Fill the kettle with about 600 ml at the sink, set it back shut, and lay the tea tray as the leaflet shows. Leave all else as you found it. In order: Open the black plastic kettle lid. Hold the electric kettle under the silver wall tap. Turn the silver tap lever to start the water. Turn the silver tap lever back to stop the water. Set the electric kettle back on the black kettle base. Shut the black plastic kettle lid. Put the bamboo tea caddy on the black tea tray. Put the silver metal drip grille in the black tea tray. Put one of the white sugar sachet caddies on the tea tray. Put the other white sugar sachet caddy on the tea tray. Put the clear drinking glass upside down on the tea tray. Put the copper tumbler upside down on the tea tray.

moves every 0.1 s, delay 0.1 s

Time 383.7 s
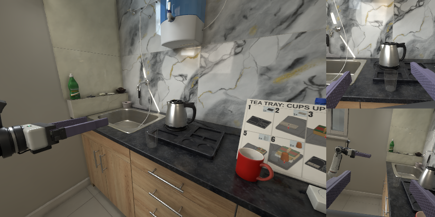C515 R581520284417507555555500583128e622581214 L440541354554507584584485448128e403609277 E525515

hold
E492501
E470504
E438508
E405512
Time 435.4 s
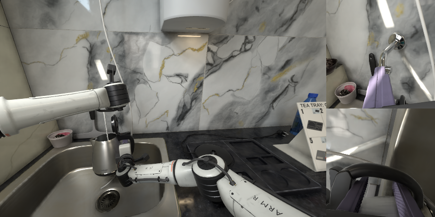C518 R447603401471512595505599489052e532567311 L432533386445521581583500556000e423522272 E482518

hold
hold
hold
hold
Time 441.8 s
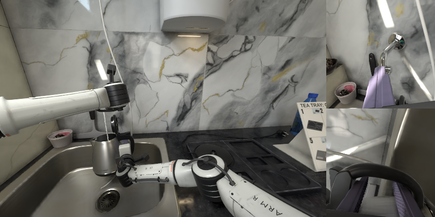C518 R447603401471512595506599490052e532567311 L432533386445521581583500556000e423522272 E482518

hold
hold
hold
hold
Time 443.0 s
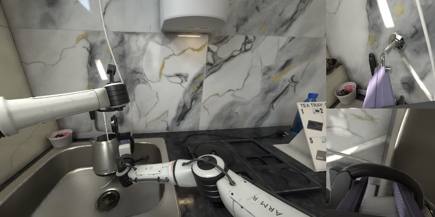C518 R447603401471512595506599490052e532567311 L432533386445521581583500556000e423522272 E482518

hold
hold
hold
hold
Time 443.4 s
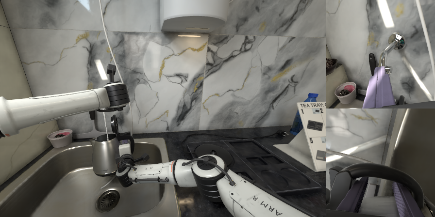C518 R447603401471512595506599490052e532567311 L432533386445521581583500556000e423522272 E482518

hold
hold
L500505501
L500511503
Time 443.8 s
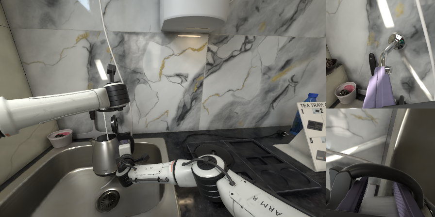C518 R447603401471512595506599490052e532567311 L432533386445521581583500556000e423523272 E482518

L501513504
L502512504
L503512504
L504512504
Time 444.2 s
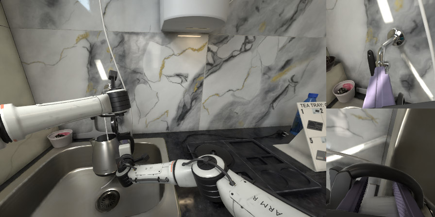C518 R447603401471512595506599490052e532567311 L432540388445521581583500556000e424526274 E482518

L504509505
L503506505
L502506506
L502505505
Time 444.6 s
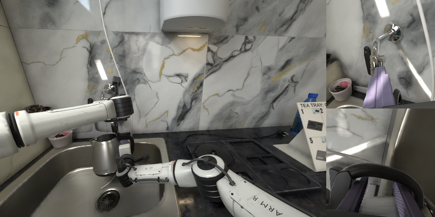C518 R447603401471512595506599490052e532567311 L433543391445521581582500557000e427529275 E482518

L501502503
hold
L500501501
hold
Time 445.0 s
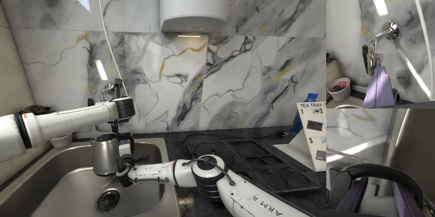C518 R447603401471511595506599490052e532567311 L434544392445521581582500557000e428529276 E482518

hold
hold
hold
hold
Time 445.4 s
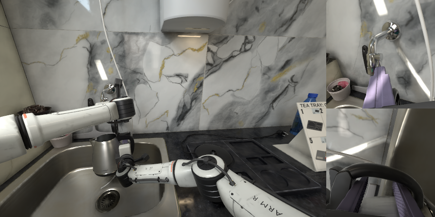C518 R447603401471511595506599490052e532567311 L434544392445521581582500557000e428529276 E482518

hold
hold
hold
hold
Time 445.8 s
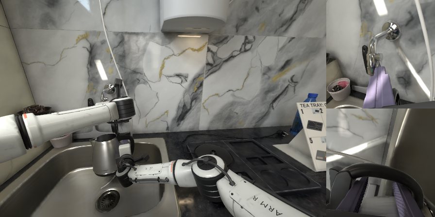C518 R447603401471511595506599490052e532567311 L434544392445521581582500557000e428529276 E482518

hold
hold
hold
hold
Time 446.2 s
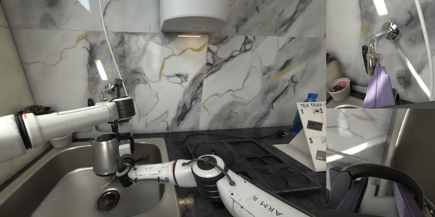C518 R447603401471511595506599490052e532567311 L434544392445521581582500557000e428529276 E482518

L505498493
L509497485500501500523
L506497478498505499500e478486490
L500501475495509497540e465486484
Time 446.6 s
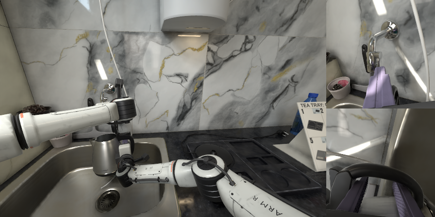C518 R447603401471512595506599490052e532567310 L436544387446521582584500555000e423526273 E482518

L494505475493511496540
L491507477492512496540
L491506478492512496527
L492506480492512497519
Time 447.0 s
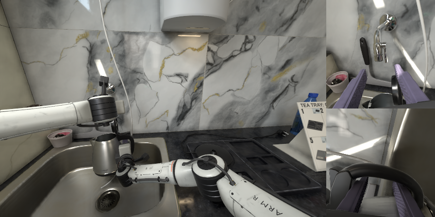C518 R447603401471512595506599490052e532567311 L433546376464534587592500538078e404523264 E482518

L493505484494510498500
L495503488496506498500
L498501493498503499500
L500500498
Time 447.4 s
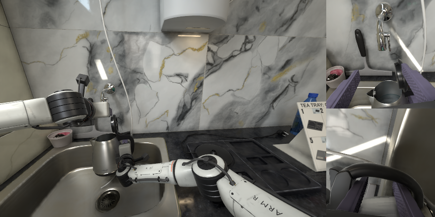C518 R447603401471511595506599490052e532567311 L431548371474540588596500528090e396524257 E482518

hold
hold
hold
hold
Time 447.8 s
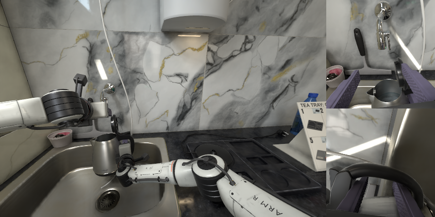C518 R447603401471512595506599490052e532567311 L431548371474540588596500528090e396524258 E482518

hold
hold
hold
hold
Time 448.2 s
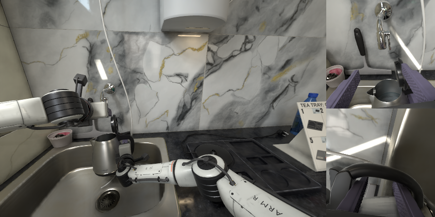C518 R447603401471512595506599490052e532567311 L431548371474540588596500528090e396524258 E482518

hold
hold
hold
hold
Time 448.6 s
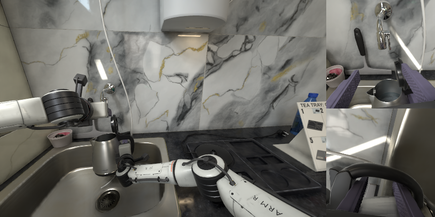C518 R447603401471512595506599490052e532567311 L431548371474540588596500528090e396524258 E482518

hold
hold
hold
hold
